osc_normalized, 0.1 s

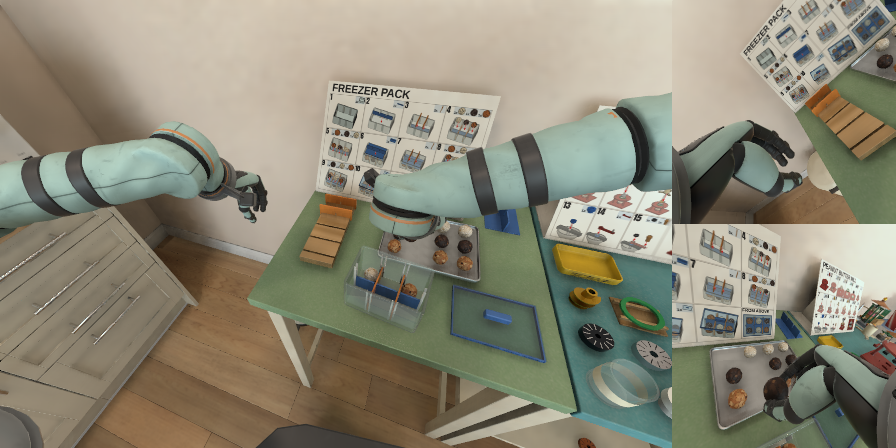R 506 -56 118, 28 21 -94, 48 -88 -5, 16, tips 12 20 104, 13 60 105, 5 36 57. L 478 250 153, 0 0 -100, -100 -1 0, 18, tips 12 -24 105, 20 -55 105, 5 -54 105. Base. Camera 148 18 500, 68 15 -72, 19 -98 -3

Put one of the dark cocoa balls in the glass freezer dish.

[-0.104, 0.046, 0.006, 0.001, 0.001, -0.046, 0.96, 0.000, 0.000, 0.000, 0.000, 0.000, 0.000, 0.000, 0.000, 0.000, 0.000, 0.000, 0.000, 0.000, 0.000, 0.000, 0.55, 0.000, 0.000, 0.000, 0.000, 0.000, 0.000, 0.000, 0.000, 0.000, 0.000, 0.000, 0.000]
